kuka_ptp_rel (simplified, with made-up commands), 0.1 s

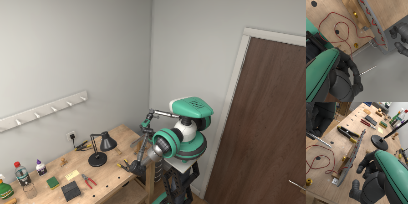R joints 47 27 -49 72 90 -79 -59, 469 -64 146, -17 9 -98, 1 100 9, 6, tips 17 32 107, 18 63 108, 7 43 74, -10 40 66, -21 39 59. L joints 24 31 -50 123 48 -78 156, 340 -63 195, 12 -93 -35, -7 -36 93, 0, tips 18 -39 106, 19 -52 108, 7 -45 63, -11 -43 56, -22 -41 51. Torso joints 455. Base. Camera -566 968 1406, 58 -62 -52, -72 -70 3

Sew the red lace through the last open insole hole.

R: PTP_REL {A1 -0.30, A2 0.23, A3 -0.05, A4 0.72, A5 -0.06, A6 0.07, A7 0.24}
R: GRIP(7.1)
L: PTP_REL {A1 -0.52, A2 -0.68, A3 -0.55, A4 -1.62, A5 -1.15, A6 0.84, A7 0.19}
